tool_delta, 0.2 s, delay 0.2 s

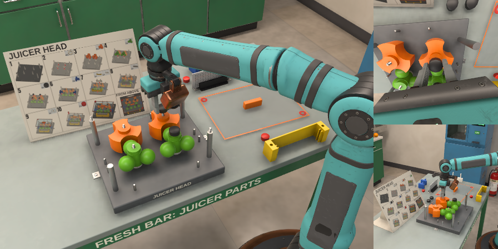R -86 745 880, 0 100 0, 83 0 56, 33. Base. Camera 884, -1 68 73, 100 1 0

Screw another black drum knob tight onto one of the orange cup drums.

R498502507499501500484 B500500500
